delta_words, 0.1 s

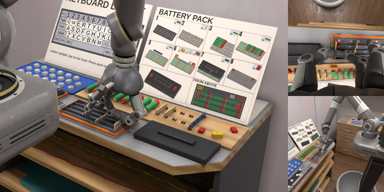R -56 553 990, -5 100 8, -82 -9 56, 0, tips 0 -12 157, 30 98 175, 0 8 159, -30 98 175. Base. Camera 589, 1 43 90, 100 -2 0

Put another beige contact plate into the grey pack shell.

R down 2 near 2t500502499i500500500m500497498r500500500 B500500500
